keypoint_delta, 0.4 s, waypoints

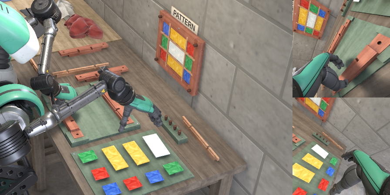R 37 929 1200, 0 100 0, 88 0 48, 96, tips 15 -12 123, 21 106 124, 4 106 125, -13 107 122, -28 104 102. L -241 1112 1514, -18 91 36, -89 0 -46, 40, tips 15 -18 125, 23 -73 125, 7 -73 126, -10 -43 56, -22 -42 51. Base. Camera 1159, 4 57 82, 100 -7 0

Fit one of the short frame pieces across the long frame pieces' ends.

R499499500501501500501501500 L545479617523510510568509456t500506500i500491500m500492500r500502509l501502508
